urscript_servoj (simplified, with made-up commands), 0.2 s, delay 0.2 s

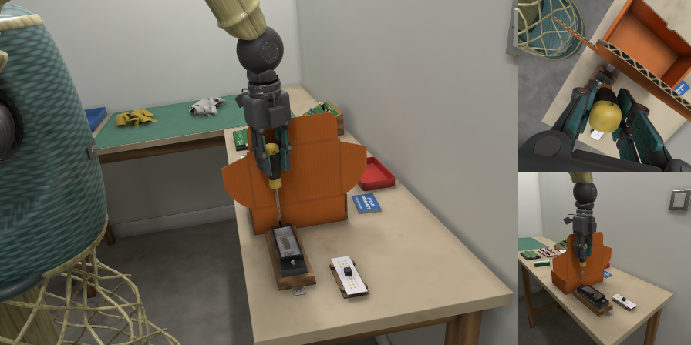R joints 154 -8 18 126 3 -26 90, 561 -39 210, 1 5 -100, 96 28 2, 31. Torso joints 658. Camera 456 -809 549, 9 90 -42, 98 -15 -12
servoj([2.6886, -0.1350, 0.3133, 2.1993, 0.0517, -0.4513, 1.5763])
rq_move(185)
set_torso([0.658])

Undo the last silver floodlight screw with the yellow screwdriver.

servoj([2.6299, 0.0201, 0.4003, 2.2033, -0.3367, -0.4741, 1.0846])
rq_move(206)
